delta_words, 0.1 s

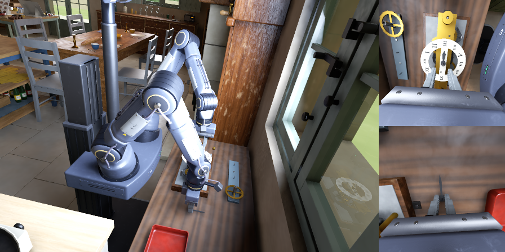R 92 733 629, 0 100 0, -17 0 -99, 14. L 116 601 865, 0 100 0, -98 0 18, 29. Base. Camera 750, 6 50 87, 99 -12 0

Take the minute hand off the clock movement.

R right 1 down 4 away 1 tipaway 0 open 15 L left 5 up 1 near 11 tipaway 0 B500500500
